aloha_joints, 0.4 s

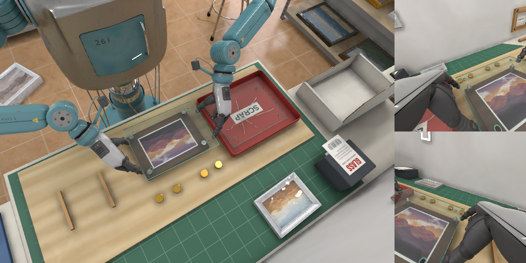R joints 93 55 -106 128 30 -49 109, 475 -116 66, 5 48 -88, 100 -4 4, 63, tips 17 -8 122, 16 96 126, 6 43 75. L joints 92 59 -104 125 37 -42 97, 481 137 66, 2 -47 -88, -100 3 -4, 64, tips 17 8 123, 16 -97 126, 6 -44 74. Torso joints 287. Base. Camera 770 -123 768, -36 28 -89, 51 86 6
[1.606, 1.032, -1.812, 2.186, 0.648, -0.736, 1.691, 0.66, 0.017, 0.008, 0.123, 0.016, -0.097, 0.126, 0.006, -0.044, 0.074, 1.625, 0.956, -1.852, 2.234, 0.524, -0.853, 1.902, 0.66, 0.017, -0.008, 0.122, 0.016, 0.096, 0.126, 0.006, 0.043, 0.075, 0.287, 0.000, 0.000, 0.000]

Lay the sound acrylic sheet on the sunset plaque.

[1.552, 0.994, -1.783, 2.217, 0.550, -0.806, 1.792, 0.65, 0.019, 0.008, 0.122, 0.018, -0.094, 0.127, 0.006, -0.044, 0.075, 1.620, 0.991, -1.866, 2.212, 0.535, -0.774, 1.846, 0.65, 0.020, -0.008, 0.122, 0.017, 0.094, 0.127, 0.006, 0.043, 0.075, 0.287, 0.000, 0.000, 0.000]
